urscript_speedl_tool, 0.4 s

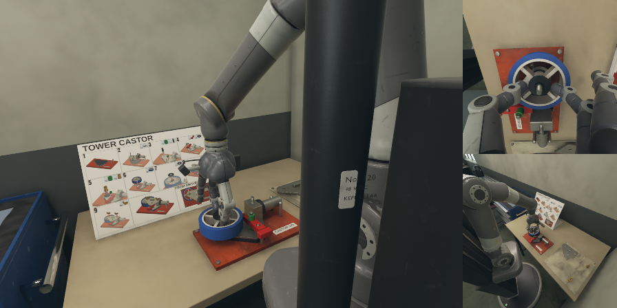R -53 352 587, -2 100 -2, -39 1 92, 43, tips 0 -35 175, 30 100 175, 0 31 178, -30 104 173. Base. Camera 435, -2 31 95, 100 6 0

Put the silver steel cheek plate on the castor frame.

speedl(in_tool([-0.056, 0.020, -0.089, -0.03, -0.01, 0.77]), a=5)
rq_move(200)
set_thumb([0.000, 0.015, 0.002])
set_index([0.000, 0.032, -0.024])
set_middle([0.000, -0.012, 0.001])
set_ring([0.000, 0.032, -0.027])
set_base([0.000, 0.000, 0.000])
